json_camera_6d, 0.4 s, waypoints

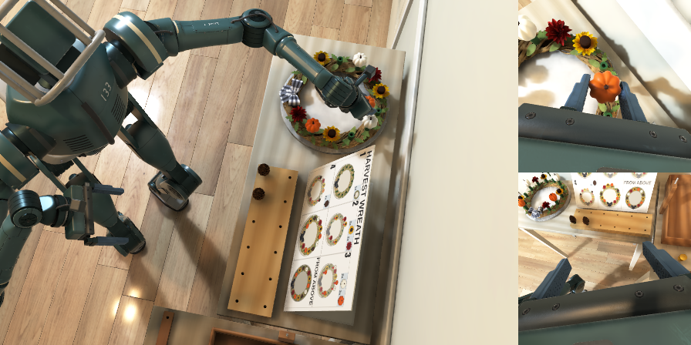R -318 99 1265, 77 12 63, 18 91 -39, 110. L 308 -196 1581, 53 5 85, 45 83 -33, 43. Base. Camera 2336, -2 -36 -93
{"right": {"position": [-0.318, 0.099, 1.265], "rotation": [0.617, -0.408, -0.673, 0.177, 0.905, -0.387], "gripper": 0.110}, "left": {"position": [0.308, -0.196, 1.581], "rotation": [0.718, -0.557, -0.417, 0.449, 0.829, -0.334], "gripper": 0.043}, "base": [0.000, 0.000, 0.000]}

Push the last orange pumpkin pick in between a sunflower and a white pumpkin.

{"right": {"position": [-0.318, 0.099, 1.265], "rotation": [0.617, -0.408, -0.673, 0.177, 0.905, -0.387], "gripper": 0.110}, "left": {"position": [0.345, -0.210, 1.597], "rotation": [0.724, -0.551, -0.416, 0.442, 0.833, -0.334], "gripper": 0.037}, "base": [0.000, 0.000, 0.000]}
